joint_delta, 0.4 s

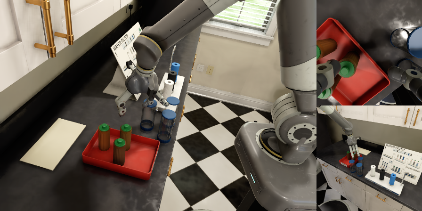R joints 17 20 -9 119 -15 39 118, 497 -232 1087, 8 -15 -99, -86 -51 1, 73, tips 0 -58 176, 30 125 157, 0 39 168, -30 120 161. Torso joints 890. Camera 518 470 1640, -12 -79 -60, -99 4 14

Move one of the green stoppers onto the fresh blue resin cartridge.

R432536489473510519621471t500518488i500500500m500488492r500504496
